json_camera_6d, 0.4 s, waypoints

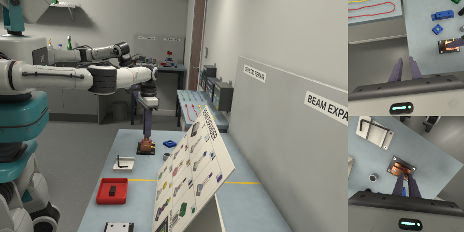R -117 72 1133, -6 95 31, -39 -31 86, 16. L -174 -79 1315, 28 90 32, 7 32 -95, 24. Base. Camera 497, 6 -95 -31
{"right": {"position": [-0.117, 0.072, 1.133], "rotation": [-0.917, 0.069, -0.393, -0.393, -0.313, 0.864], "gripper": 0.016}, "left": {"position": [-0.174, -0.079, 1.315], "rotation": [0.957, -0.290, -0.029, 0.067, 0.316, -0.946], "gripper": 0.024}, "base": [0.000, 0.000, 0.000]}

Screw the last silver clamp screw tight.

{"right": {"position": [-0.117, 0.072, 1.133], "rotation": [-0.686, 0.187, -0.703, -0.725, -0.261, 0.638], "gripper": 0.000}, "left": {"position": [-0.174, -0.079, 1.315], "rotation": [0.957, -0.290, -0.029, 0.067, 0.316, -0.946], "gripper": 0.024}, "base": [0.000, 0.000, 0.000]}
